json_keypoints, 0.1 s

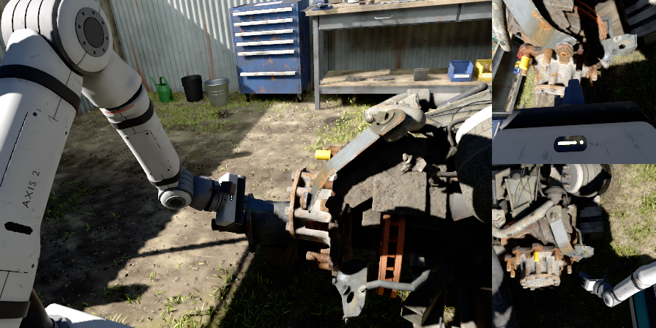R 165 582 711, 68 54 -50, 17 -78 -60, 0. Camera 412 -46 1187, -37 81 -46, 93 36 -11
{"arm": {"points": [84.0, 518.0, 771.3, 163.7, 590.1, 717.1, 167.0, 574.6, 705.0]}}

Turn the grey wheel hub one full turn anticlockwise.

{"arm": {"points": [93.6, 534.5, 722.8, 173.9, 606.7, 669.5, 175.7, 592.0, 656.1]}}
